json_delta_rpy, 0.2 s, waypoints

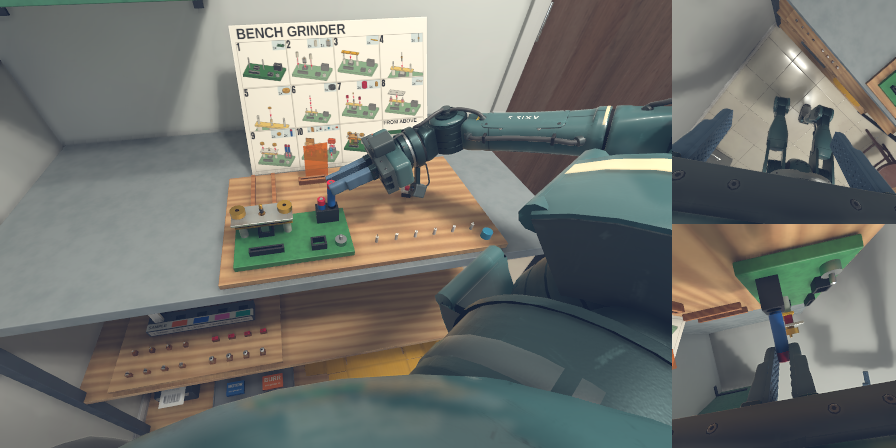R 412 -323 109, 41 84 -35, -90 44 0, 13. L 376 179 340, 0 0 -100, 0 -100 0, 110. Base. Head -40 46. Camera 91 -52 442, 53 -45 -72, -65 -76 0

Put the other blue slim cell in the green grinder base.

{"right": {"position": {"x": 0.0, "y": 0.0, "z": -6.0}, "rotation": {"roll": -0.8, "pitch": 0.1, "yaw": 0.1}, "grip": 0.00}, "left": {"position": {"x": 0.1, "y": 0.2, "z": 0.6}}, "base": {"forward": -0.1, "left": 0.0, "turn_left": 0.0}, "head": {"pan": 0.5, "tilt": -0.1}}
